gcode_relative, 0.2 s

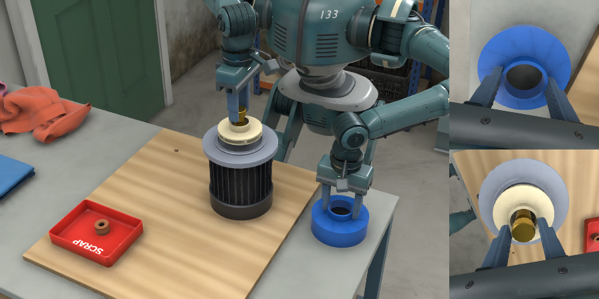R 498 2 269, 0 -1 -100, 100 2 0, 38. L 469 239 60, 0 0 -100, 0 -100 0, 58. Base. Camera 1435 504 936, -70 -41 -59, -48 88 -3

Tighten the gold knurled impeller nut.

T1 G91 G1 X0.2 Y-0.2 Z0.6 A0.1 B-0.1 C23.9 S42.7
T2 G91 G1 X0.0 Y0.0 Z0.0 A0.0 B0.0 C0.0 S48.7
